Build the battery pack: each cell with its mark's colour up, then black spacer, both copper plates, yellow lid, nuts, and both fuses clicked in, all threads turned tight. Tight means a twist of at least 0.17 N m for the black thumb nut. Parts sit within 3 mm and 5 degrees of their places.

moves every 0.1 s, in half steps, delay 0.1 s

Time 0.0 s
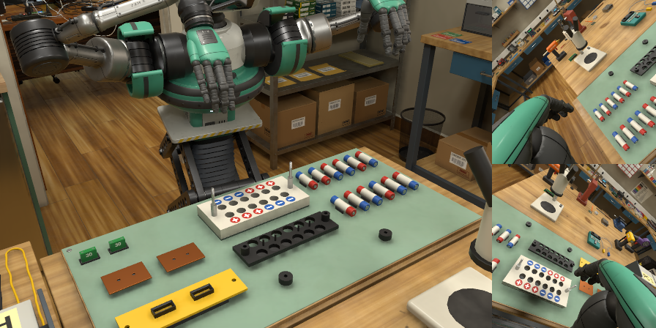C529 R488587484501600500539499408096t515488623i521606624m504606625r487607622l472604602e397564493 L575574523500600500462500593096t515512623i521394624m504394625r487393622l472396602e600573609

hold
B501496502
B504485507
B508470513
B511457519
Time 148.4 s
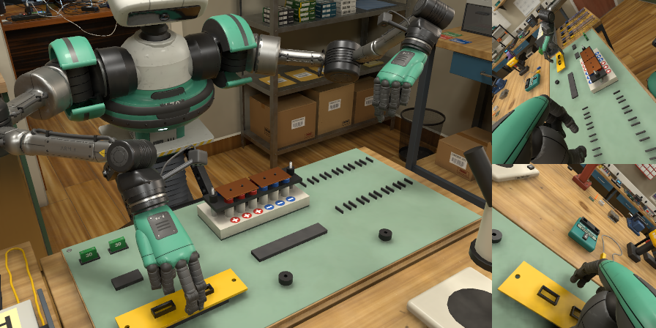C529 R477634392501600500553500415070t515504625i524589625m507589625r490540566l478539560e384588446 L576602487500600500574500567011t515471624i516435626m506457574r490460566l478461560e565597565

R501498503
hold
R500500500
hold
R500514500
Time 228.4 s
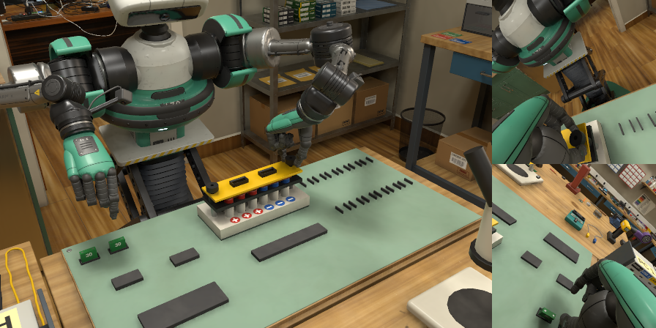C529 R440619431505600493552491415019t515523625i515571625m506544574r490540566l478539559e341587472 L523621473500600501573501432010t516470624i515437625m507455562r489457556l478458551e553577534

L501498503496494498500t501501500i500499500
L501498503498490499500t500501500i500499500
L501498503500470500500t500502500i500498500
L499500502500436500500t500502500i500498500
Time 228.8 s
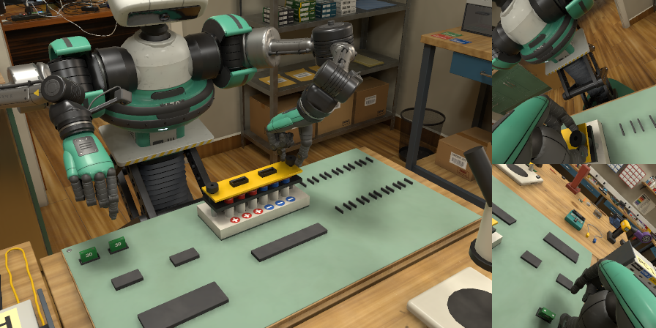C529 R440619431505600493552491415019t515523625i515571625m506544574r490540566l478539559e341587472 L523621473500600500580500440013t517472624i515435626m507455562r489457556l478458551e555577537

L500500500500408500500t500504500i500496500e537498574
L502498501500396500500i500497500
L501496503500394500500t500502500m500501502r500501502l500501501
L499498502499396502500t499500500m500502506r500502503l501502503e527494594
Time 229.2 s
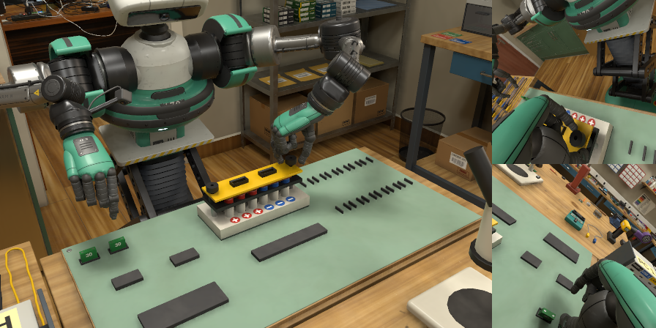C529 R440619431505600493552491415019t515523625i515571625m506544574r490540566l478539559e341586472 L524621473501600500600499506018t516476624i515431626m507455563r490457557l478458551e562577553

L498498499499396502500t499500500m500502507r501503504l501502506
L498500499500396500500m500501507r500501505l500501504
L499498502498398499500m500500503r500500504l500500502e503482571
L499498502497402501500m500500502r500500504l500500502
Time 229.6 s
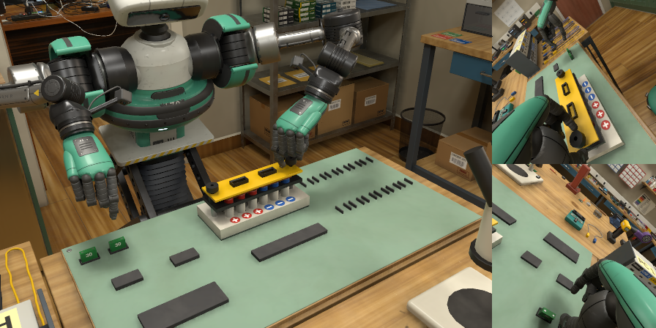C529 R440619431505600493552491415019t515523625i515571625m506544574r490540566l478539559e341587472 L524621473501600501569499572017t516476624i515431626m507457571r490459562l478460556e564575570

L498498499497404501500m499500502r500500502
L498498499500404500500r500500502e493470519
L498498499500404500500m500500502r500500502l501500501
L498498499500402500500m500499502l501500501
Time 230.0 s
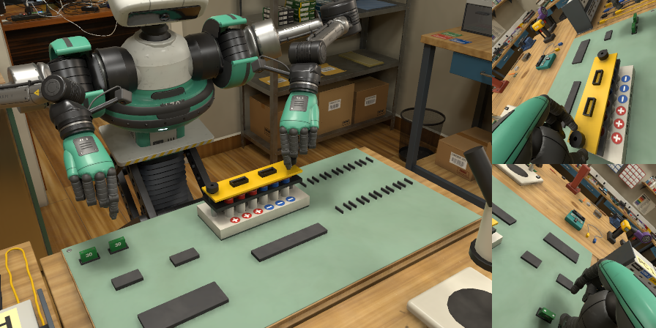C529 R440619431505600493552491415019t515523625i515571625m506544574r490540566l478539559e341586472 L523620474500600500507500600017t516476624i515430626m506457573r490459565l478460558e563569575

L500502500500398500500e480452454
L501500498500394500500
L503500499501394498500e465442422
L500498500501394498500l500501501
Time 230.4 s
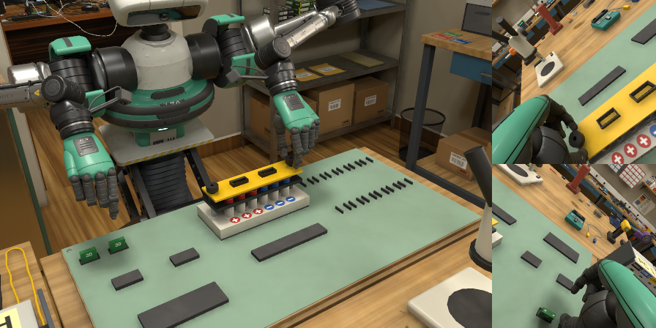C529 R440619431505600493552491415019t515523625i515571625m506544574r490540566l478539559e341586472 L524621474499600500438499578018t516476624i515430626m506456574r490459566l479460559e558559563

L502498501503394499500e449456405
L501500503503394499500
L501500503503394499500
L499500502503394499500e449492419
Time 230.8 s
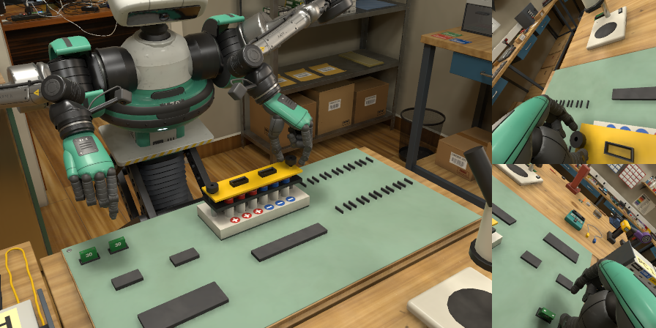C529 R440619431505600493552491415019t515523625i515571625m506544574r490540566l478539559e341586472 L524620474500600499401500513018t516476624i515430626m506456574r490459566l478461560e549552545

L499502502504394500500e441482430
L497500501503396499500e436476441
L498498499501404498500e444482452
L499498502500438500500
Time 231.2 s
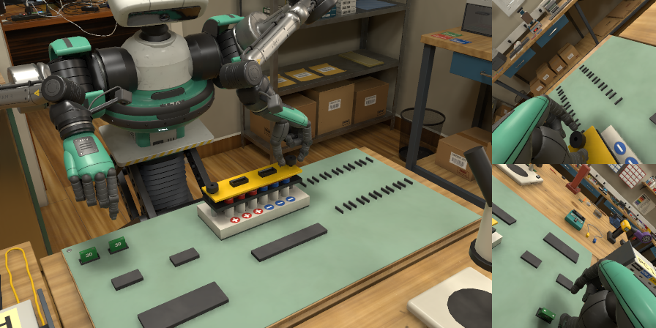C529 R440619431505600493552491415019t515523625i515571625m506544574r490540566l478539559e341587472 L524621474501600500418501442018t516476624i515430626m506456574r490459566l478461560e537549533

hold
L502500501502496501500
L500500500
hold
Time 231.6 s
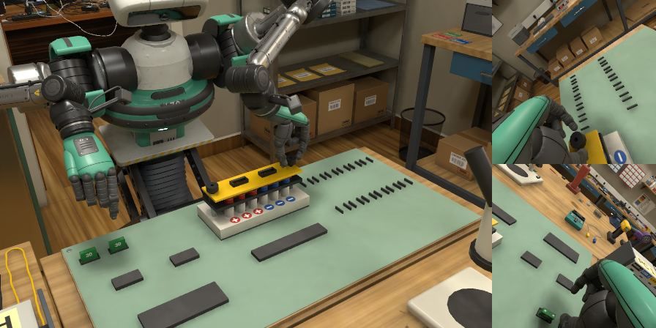C529 R440619431505600493552491415019t515523625i515571625m506544574r490540566l478539559e341586472 L524621474500600500425501434018t516476624i515430626m506456574r490459566l478461560e535549532

hold
hold
L499500502500502500500t500496500i500506500
hold
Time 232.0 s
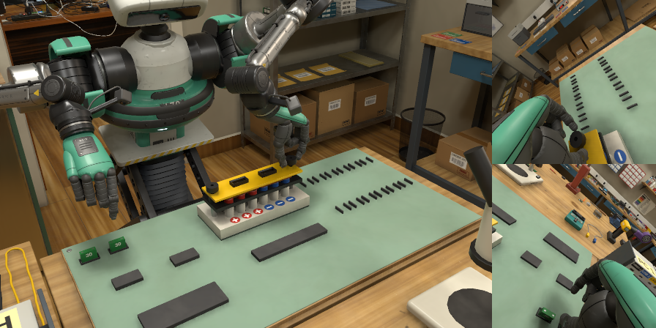C529 R440619431505600493552491415019t515523625i515571625m506544574r490540566l478539559e341586472 L524621474500600501425501434017t516475624i515432626m506456574r490459566l478461560e535549532

L500500500499504502500t499496500i500506500
L500498500499506502500t499496500i500506500
L500498500500508500500i500502499
L499500502500512500500t500496499i501507498m500500499r500500499l500499499
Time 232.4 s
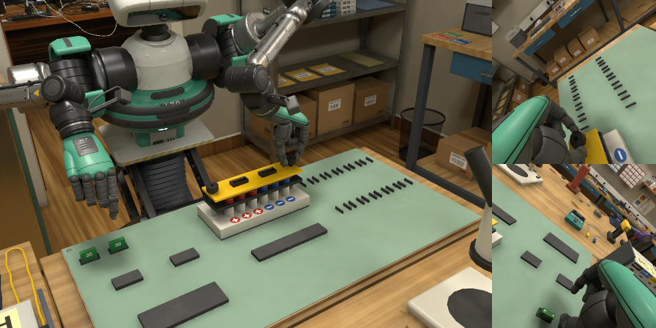C529 R440619431505600493552491415019t515523625i515571625m506544574r490540566l478539559e341586472 L524621474500600500422500437011t515472625i515436626m506456574r490459566l478461560e536549532

L500500500500520500500t501490497i502512496m500500497r500500497l501499498
L500498500498532499500t501485495i503517494l501499497
L500498500498564499500m500500497r500500497e513486531
L500500500500594500500m500500497r500500497l501500498
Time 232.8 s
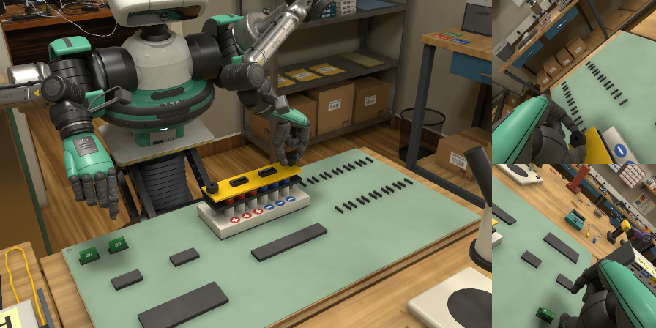C529 R440620431505600493552491415019t515523625i515571625m506544574r490540566l478539559e341587472 L524621474500600500408500461009t516471624i516438625m506456571r490459563l479460557e538547536

L500498500500608500500m500500497r500500497l500500498e539490566
L498498499500610500500t501485496i502516495m500500497r500500497l500500498
L498498499500610500500e554512585
L496498500499610502500m500500497r500499497l500499498
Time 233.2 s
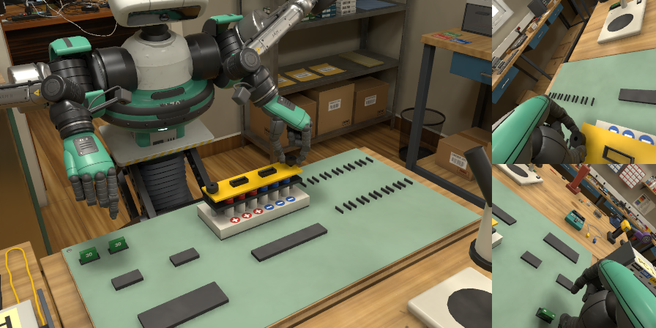C529 R440619431505600493552491415019t515523625i515571625m506544574r490540566l478539559e341587472 L524621474500600501408500538009t516470624i515438625m506456568r490460560l479460555e548547551

L496498500499610502500e558542594
L497498501500610500500
L497498501500608500500t502487496m500500497r500499498l500499498e544558582
L497500501499606502500
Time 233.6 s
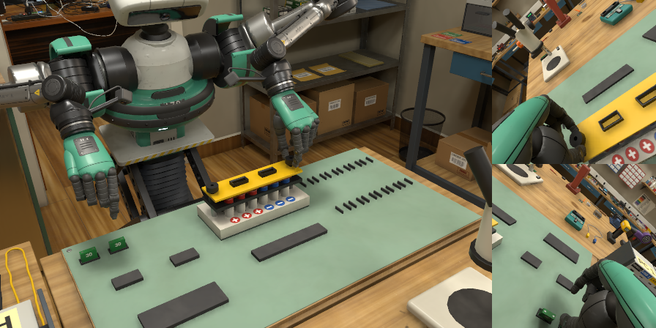C529 R440619431505600493552491415019t515523625i515571625m506544574r490540566l478539559e341586472 L524621474501600501463499593009t515470624i515437626m506456565r490458558l478459553e558558569

L497498501499600502500
L497498501499594502500i503518494m500499499r499499499
L497498501499594502500e520562501
L499498502500596500500e519566480
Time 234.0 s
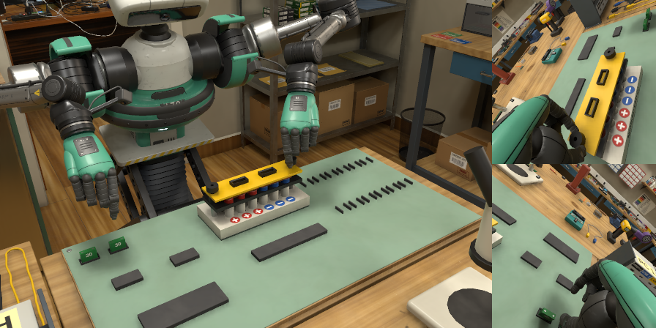C529 R440619431505600493552491415019t515523625i515571625m506544574r490540566l478539559e341587472 L524620473500600500532500595010t515471624i515438626m507455563r490457556l478458551e563570575

L501500503500598500500
L499500502500604500500
L499498502500608500500
L499498502500612500500
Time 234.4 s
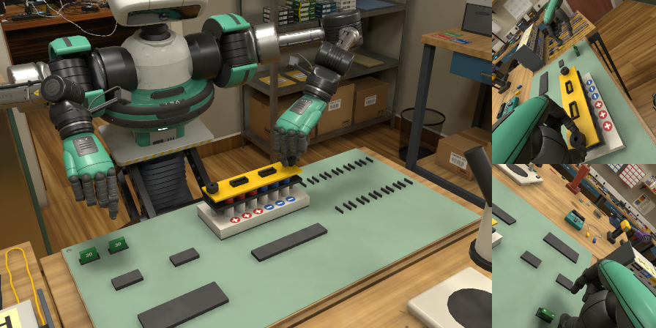C529 R440619431505600493552491415019t515523625i515571625m506544574r490540566l478539559e341586472 L523621473501600500587499549010t516471624i515438626m507455563r490457556l478458551e564578564

L501500503500612500500e479504407
L501500503500612500500
L501498503500610500500e463498403
L501500503501610498500e456490409
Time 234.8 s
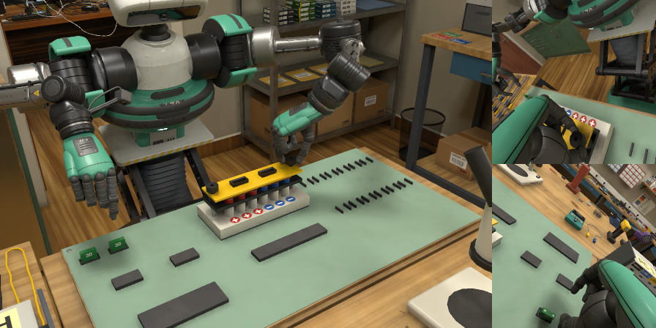C529 R440619431505600493552491415019t515523625i515571625m506544574r490540566l478539559e341587472 L523621473500600499596500471010t516471624i515438626m507455563r490457556l478458551e559579545

L502500501501598498500
L502498501501558498500
hold
hold
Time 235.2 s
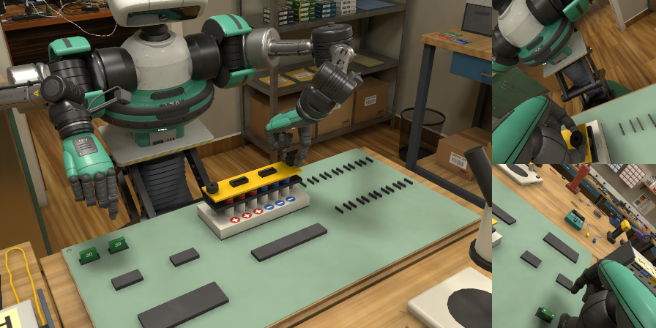C529 R440619431505600493552491415019t515523625i515571625m506544574r490540566l478539559e341587472 L523621474500600500573500431010t516471624i515438626m507455563r490457556l478458551e553578535

hold
L502498501500498500500t500490498i502511497
L502500501500496500500t500498499i500503499
L502500501500490500500t500501500i500499500
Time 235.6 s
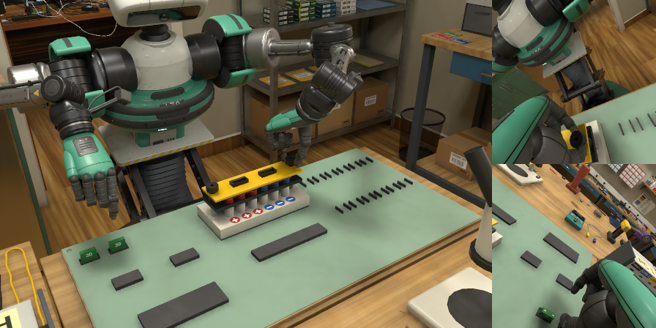C529 R440619431505600493552491415019t515523625i515571625m506544574r490540566l478539559e341587472 L523621474500600500573500432010t516471624i515437626m507455563r490457556l478458551e553578535

L502500501500480500500t501502500i500499500e508496515
L500500500498448499500t501502500i500499500
L500498500498414499500t501503500i500498500e535496564
L499498502500396500500t500504500i500494499m500500502r500501502l500501501
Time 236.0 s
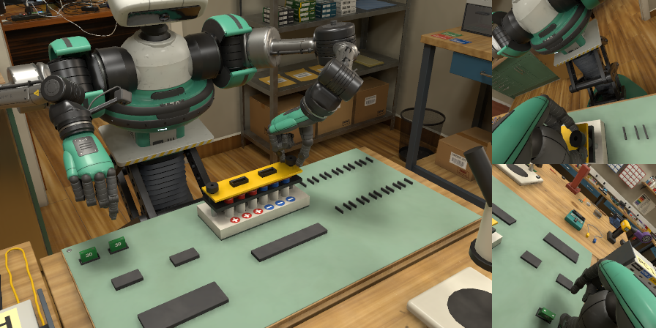C529 R440620431505600493552491415019t515523625i515571625m506544574r490540566l478539559e341587472 L524621473501600500593499462014t516474624i515435626m507455563r490457556l478458551e558577542

L500498500499392502500t499502500i500494499m500502506r501503503l500500503e536496594
L500498500499392502500m500500506r500502506l500501504
L500498500499392502500i500499500m500500506
Re500502500 L499500502499392502500m500500506r500500503l501502504e513488589
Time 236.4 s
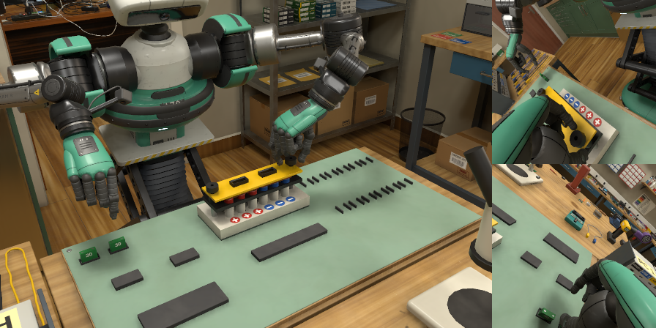C529 R440619431505600493552491415019t515523625i515571625m506544574r490540566l478539559e341586472 L524621473501600501592499538019t515476624i515429625m507455569r490460561l478459555e564577561

L499498502498394499500i500501500m500501504r500500502
L497498501498398499500m500501503r500500502l501501503
L498498499497400501500r500500502
L498498499497404501500r500500502e491468522
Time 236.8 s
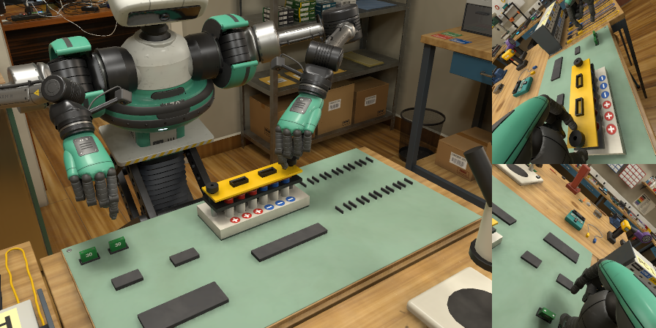C529 R440619431505600493552491415019t515523625i515571625m506544574r490540566l478539559e341587472 L524621474500600500542500591018t515476624i515429625m507457574r490460564l479461559e564573574

L498498499500406500500r500500502l500500501
L498498499500404500500
L500500500500398500500
L500498500500392500500e474446436
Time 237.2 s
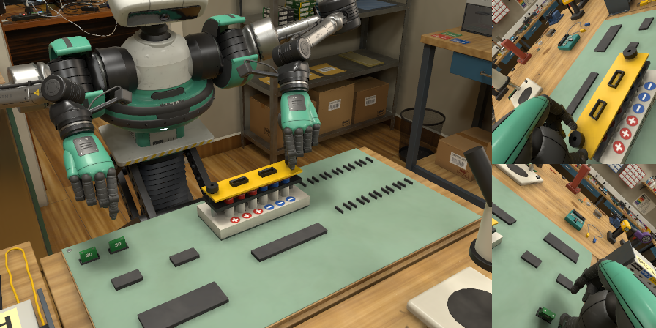C529 R440619431505600493552491415019t515523625i515571625m506544574r490540566l478539559e341587472 L523621474499600500474500596018t515476624i515429625m507457574r490460566l478461560e562565571

L500498500501390498500
L500500500501392498500
L500500500503392499500e450456403
L502500501503392499500
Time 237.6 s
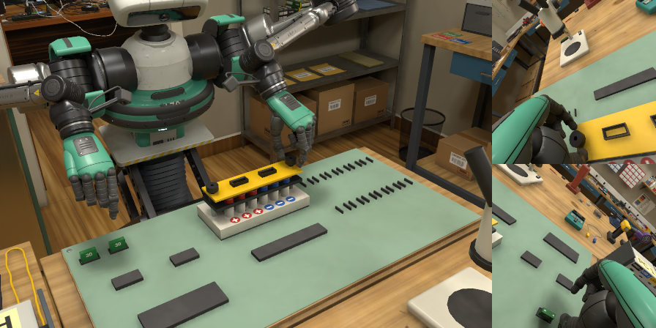C529 R440619431505600493552491415019t515523625i515571625m506544574r490540566l478539559e341587472 L524621474499600500413499550018t515476624i515429625m507457574r490460566l478461560e554555554

L502500501503390499500e446478411
L499502502503390499500
L499500502503392499500e441482430
L497500501503394499500e432470444
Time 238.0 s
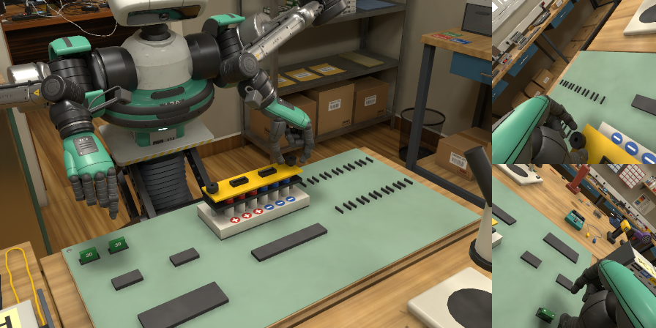C529 R440620431505600493552491415019t515523625i515571625m506544574r490540566l478539559e341586472 L524621474500600500404500473018t515476624i515429625m507457574r490460566l478461560e543551537

L497498501502392501500e434472454
L497498501500416500500e456488467
L500498500500458500500
hold
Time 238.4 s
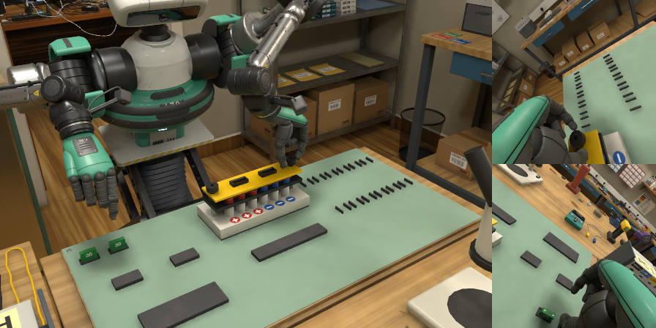C529 R440620431505600493552491415019t515523625i515571625m506544574r490540566l478539559e341587472 L524621474501600500434500425018t515476624i515429625m507457574r490460566l478461560e533548531

hold
hold
L499500502500502500500t500496500i500504500
L499500502500504500500
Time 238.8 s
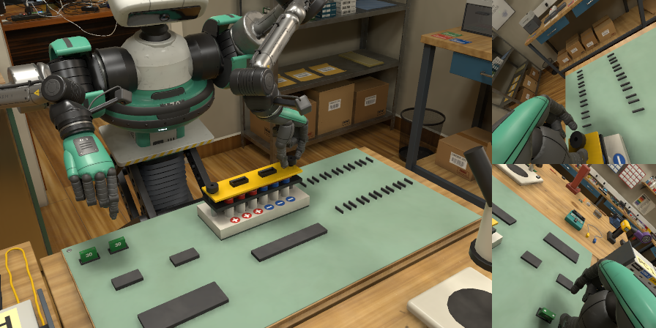C529 R440619431505600493552491415019t515523625i515571625m506544574r490540566l478539559e341587472 L524621474500600500434500425017t515475624i515430625m507457574r490460566l478461560e534548531

L500500500500504500500i500504500
L500500500500506500500t500497500i500504500
L500500500500508500500t500502500i500504500
L500498500500512500500i500504500
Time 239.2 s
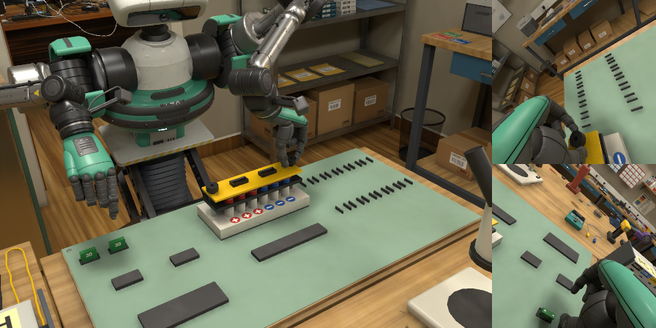C529 R440619431505600493552491415019t515523625i515571625m506544574r490540566l478539559e341587472 L524621474500600500431500428012t516472624i515435625m507457574r490460566l478461560e534548531

L500498500500520500500i500504500
L499500502500532500500t500496499i500503499
L500500500500560500500t500490498i501508497m500500498r500499498l501500498e511484528
L500500500500588500500t501484496i502513495m500500497r500500497l501500497
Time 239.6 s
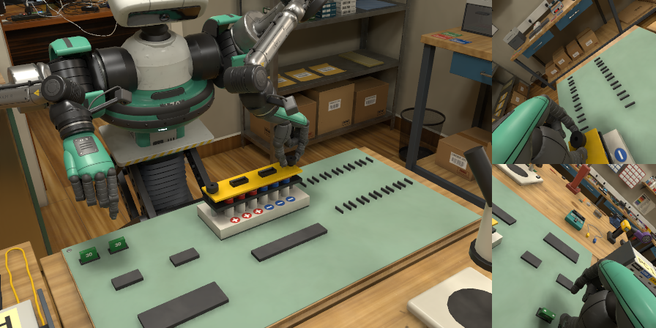C529 R440619431505600493552491415019t515523625i515571625m506544574r490540566l478539559e341587472 L524621474500600500414500448011t515472624i515437625m507457574r490460566l479461559e535546534

L500498500500602500500i502514495m500500497r500500497e531482558
L498498499499604502500m500500497r500500497l501500497
L498498499499604502500m500500497r500500497e560518572
L498498499500604500500m500500497r500500497l501499498
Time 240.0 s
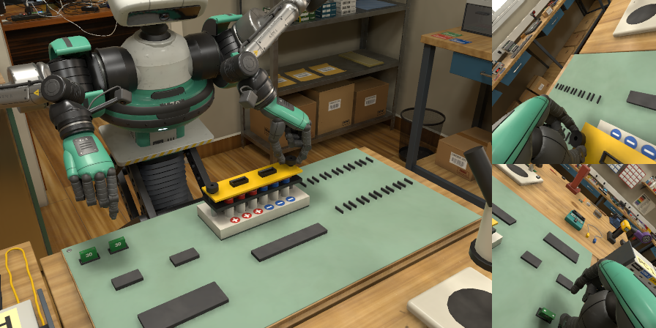C529 R440619431505600493552491415019t515523625i515571625m506544574r490540566l478539559e341587472 L524621474500600501402499521009t515471624i515437625m507457570r490460562l479461555e544546547

L498498499498604499500m500500497r500500497l500500498
L497498501498604499500
L497498501499604502500t501490498i502512497m500500497r500499497l500500498e550550588
L496498500499604502500t502488497i502514496m500500497l500499498
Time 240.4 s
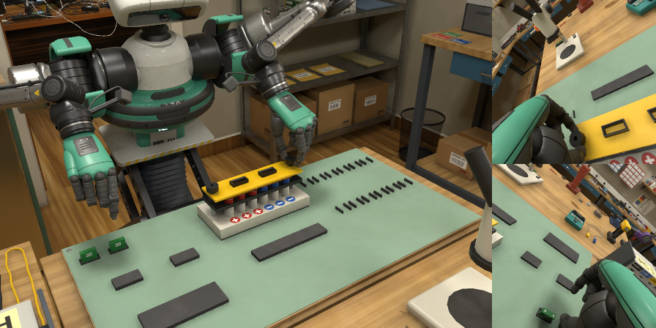C529 R440619431505600493552491415019t515523625i515571625m506544574r490540566l478539559e341587472 L524621474500600501444499583009t515470624i515437625m507457566r490460559l479461553e557555565

L496498500500600500500
L497498501500596500500m500499498r499499499l500499499
L497498501499594502500l500499499
L497498501499594502500e516550508
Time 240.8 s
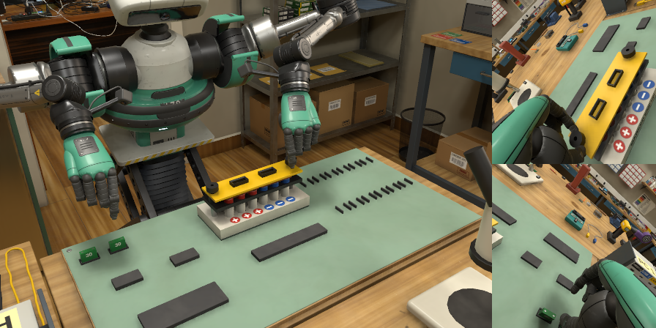C529 R440620431505600493552491415019t515523625i515571625m506544574r490540566l478539559e341586472 L524621474500600500511500599010t514471624i515437625m507456563r490459557l478459551e562566575

L499498502500596500500t503487496r500499499l500499499e516556486
L499498502500600500500
L499498502500602500500
L497498501500604500500
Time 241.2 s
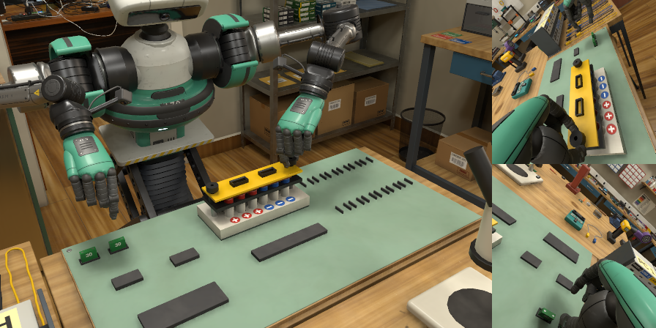C529 R440619431505600493552491415019t515523625i515571625m506544574r490540566l478539559e341586472 L524621473500600500573499569010t516470624i515437625m507456563r490458556l478458551e564575569

L497498501499604502500e491512420
L499498502499606502500
L499498502500606500500e475502407
L499498502501604498500t501492498i502510497r500499500
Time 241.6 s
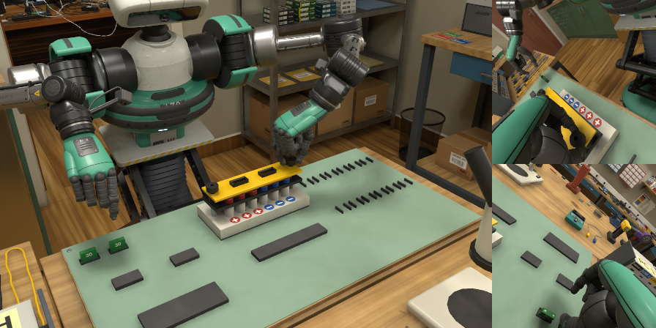C529 R440619431505600493552491415019t515523625i515571625m506544574r490540566l478539559e341587472 L524621473500600500600500499010t516471624i515437625m507456563r490458556l478458551e561578552

L498500504501604498500t500496499i501506498e461492413
L501500503500604500500l500500501e457488420
L501498503500582500500r500500501
L501500503501542498500i501506499m500500501
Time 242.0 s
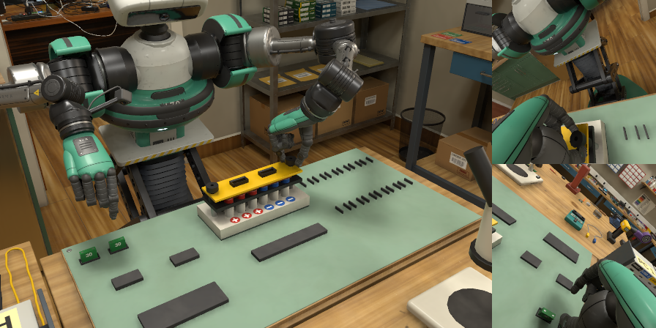C529 R440620431505600493552491415019t515523625i515571625m506544574r490540566l478539559e341587472 L523621473499600500576500435011t516472624i515437625m507456563r490457556l478458551e554576536

Li501505499l501501501
hold
L502498501
Lt501493499i501507498
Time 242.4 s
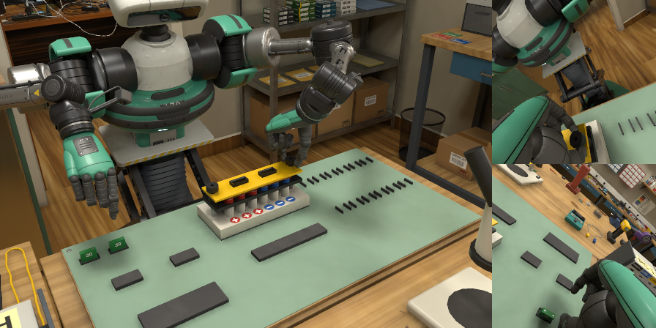C529 R440619431505600493552491415019t515523625i515571625m506544574r490540566l478539559e341587472 L523621474500600500573500431011t515472624i515436625m507456564r490457557l478459552e553576535

Lt501492498i501509497m500500499r500500499l500499499
L501500503500498500500t501496499i501505499
L501500503500496500500t500501500i501500500m500500501r500500501l500500501
L502498501500494500500t500501500i500499500m500500501r500500501l500501501
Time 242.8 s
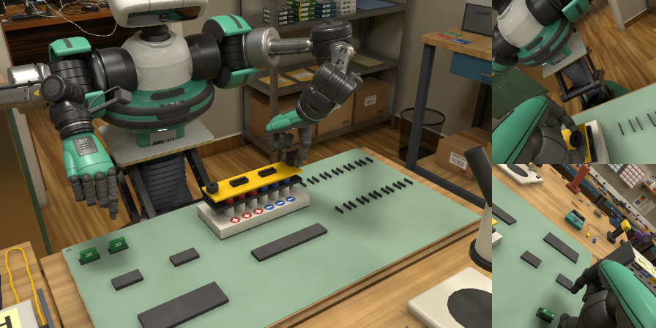C529 R440619431505600493552491415019t515523625i515571625m506544574r490540566l478539559e341587472 L523621474500600500574500432011t515472624i515436625m507456563r490457557l478458551e553576535

L500498500500490500500t500502500i500498500
L500500500498466499500t500502500i500498500
L500500500497430501500t500503500i500497500e530496553
L499498502499404502500i500497500m500501503r500500502l501500502
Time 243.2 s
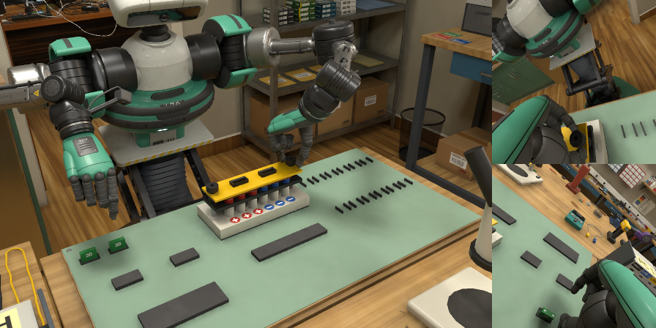C529 R440620431505600493552491415019t515523625i515571625m506544574r490540566l478539559e341587472 L524621473501600500589499454015t515474624i515433625m507456564r490457558l478459552e556576540

L501498503499394502500i500497500m499500506r500500503
L500498500499394502500m499501507r500502505l501503503e533498595
L498496499499394502500m500500506r500501504l501502503
L498498499500392500500m500500502l500501503e517486591
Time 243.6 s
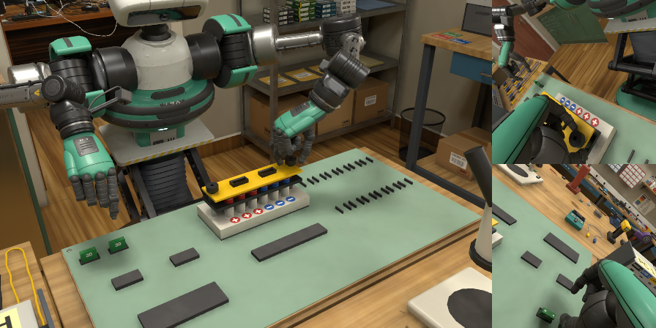C529 R440619431505600493552491415019t515523625i515571625m506544574r490540566l478539559e341586472 L524621473500600500596499528017t515476624i515430625m506457571r490459562l479461556e563576559

L500498500500392500500m500500502r500500502l500500502
L500496500497396501500m500500502r500500502l500500502
L497500501497402501500e497480555
L498498499498406499500r500501501l500500502
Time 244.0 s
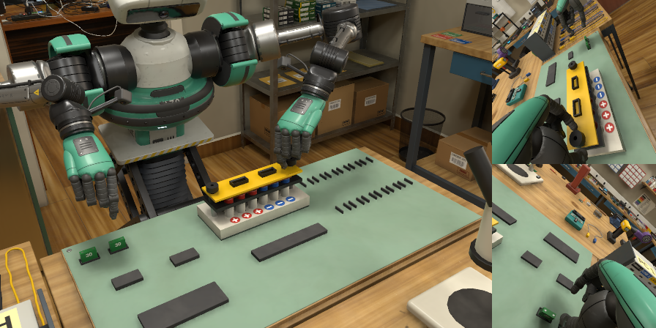C529 R440619431505600493552491415019t515523625i515571625m506544574r490540566l478539559e341586472 L524621474500600500551500586018t515476624i516430625m506457574r490459565l479461558e564572573

L498498499500408500500r500501501
L498496499500408500500e487458496
L497500501500404500500
L500498500500400500500
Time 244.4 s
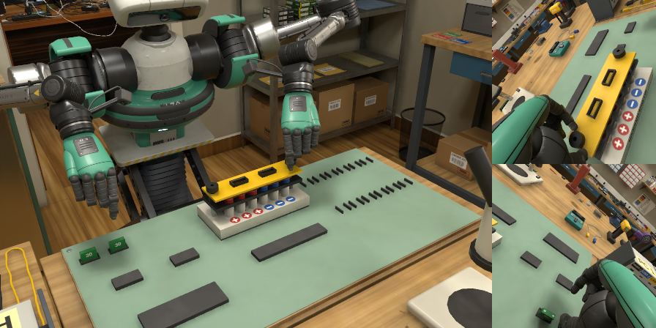C529 R440619431505600492552491415019t515523625i515571625m506544574r490540566l478539559e341587472 L524621474500600501487499599018t515476624i516430625m507457574r490460566l478461560e561564573

L501500498500396500500e470444434
L501500498501394498500
L500500500501392498500e451446406
L500500500501392498500
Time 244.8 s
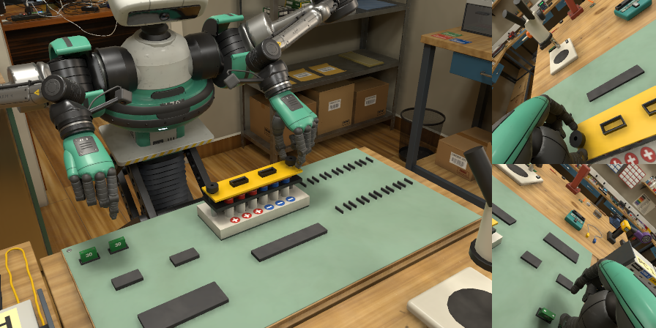C529 R440619431505600493552491415019t515523625i515571625m506544574r490540566l478539559e341586472 L524621474499600500422500563018t515476624i516430625m507457574r490460566l478461560e554554558

L500500500503392499500e444470407
L499500502503392499500
L499500502503392499500e452496422
L499500502502396501500
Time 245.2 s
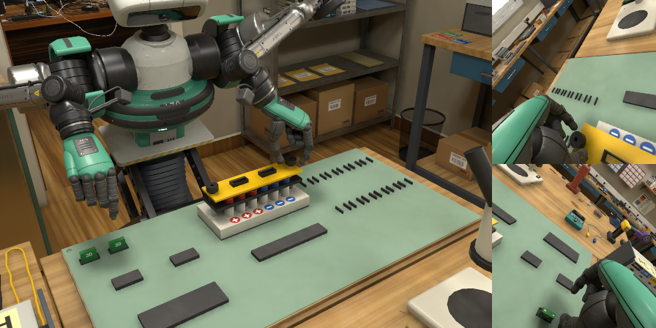C529 R440619431505600493552491415019t515523625i515571625m506544574r490540566l478539559e341587472 L524621474500600499401500490018t515476624i516430625m507457574r490460566l478461560e544550541

L499500502502428501500
L497500501502468501500
hold
L499500502
